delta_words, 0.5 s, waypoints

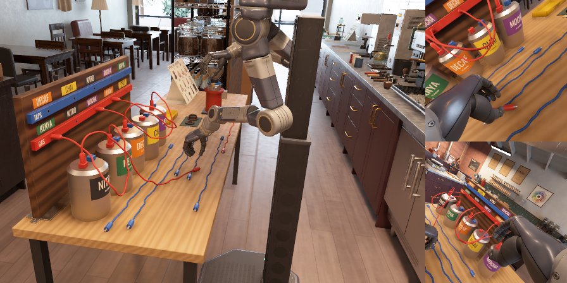R -4 336 1680, -42 88 -24, -84 -48 -27, 26, tips 15 27 124, 21 67 125, 4 67 125, -13 68 122, -28 70 109. L -41 636 1442, 7 99 15, 93 -1 -38, 21, tips 15 -29 125, 21 -65 125, 4 -65 125, -12 -65 122, -28 -68 110. Base. Camera 734, 2 37 93, 100 -4 0

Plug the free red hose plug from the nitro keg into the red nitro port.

R right 0 open 1t500500500i500501500m500500500r500500500l500500500 L right 3 down 40 away 2 tipaway 1 ccw 3 tipleft 5 open 1t499501499m500500501r500500500l500500500 B500500500
